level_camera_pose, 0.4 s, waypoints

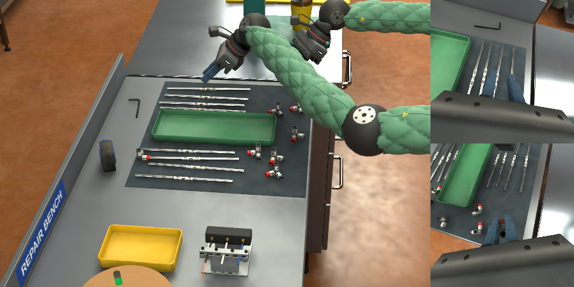R 163 1031 1709, -62 76 -19, -29 1 96, 13. L -71 1034 1718, -67 74 10, 16 1 99, 24. Camera 1990, -3 60 80, 100 5 0
R541758677438576481471501596013 L482758679433574510516501599024

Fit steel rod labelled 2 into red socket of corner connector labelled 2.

R546755675448576462442500582000 L476763689431573507510500599024
